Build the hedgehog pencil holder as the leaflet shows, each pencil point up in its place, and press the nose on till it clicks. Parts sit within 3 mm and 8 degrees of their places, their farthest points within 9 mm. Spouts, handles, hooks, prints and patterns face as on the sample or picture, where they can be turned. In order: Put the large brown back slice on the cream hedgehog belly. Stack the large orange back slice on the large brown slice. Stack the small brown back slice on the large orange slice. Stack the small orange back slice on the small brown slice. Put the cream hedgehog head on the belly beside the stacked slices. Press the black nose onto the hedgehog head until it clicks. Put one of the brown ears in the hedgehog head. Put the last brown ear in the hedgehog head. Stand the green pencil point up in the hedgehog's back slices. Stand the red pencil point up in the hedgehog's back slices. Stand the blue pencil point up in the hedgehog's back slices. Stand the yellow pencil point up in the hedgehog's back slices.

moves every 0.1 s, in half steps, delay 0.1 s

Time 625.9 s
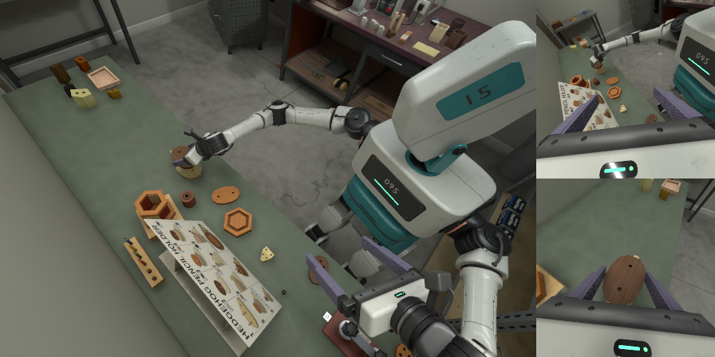C557 R427714410437571532546500589091e523678440 L546634291469561573594509532128e614652235

R507506498
R504508498
R501512499
R500518500
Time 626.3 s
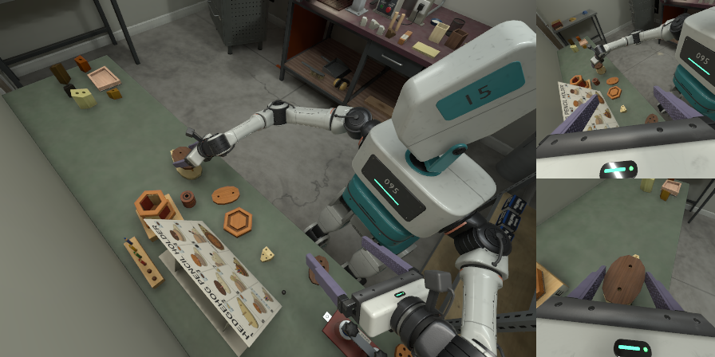C557 R428715410437570532545500589091e523679440 L546634291469561573594509532128e614652235

R501522501
R500524500
R500518500
hold
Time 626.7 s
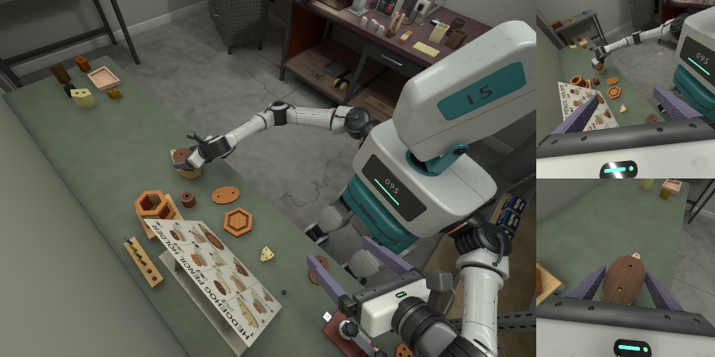C557 R428718410436570532545500589091e524680440 L547634291469561573594510532128e614652235

hold
R500530500
R500548500
R500556500
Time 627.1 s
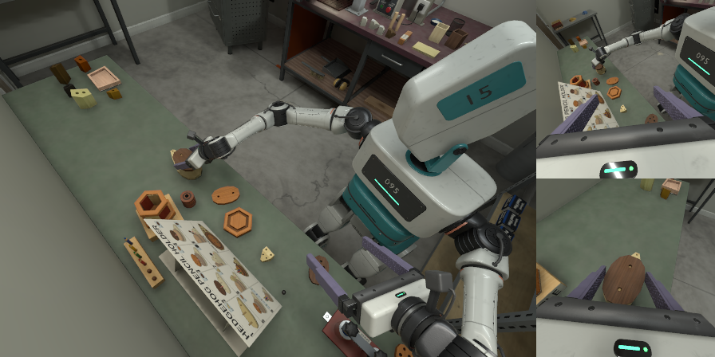C557 R428719410436570532545500589091e524680440 L547634291469561573594510532128e614652235

R500564500
R500574500
R500578500
R501556501
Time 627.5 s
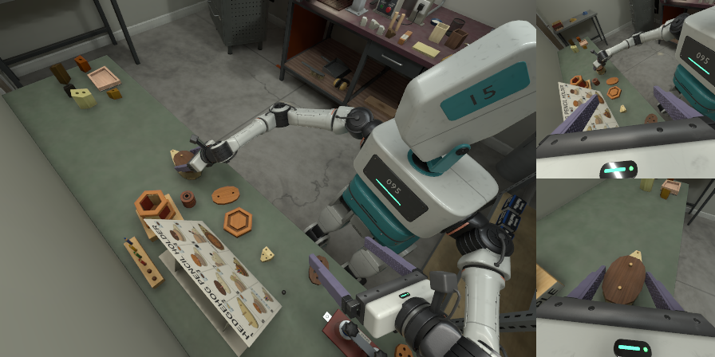C557 R428723409434568533545501589091e525682440 L548634291469560573594510532128e614652235

hold
hold
R500544500501498493500
R499534501501500496500
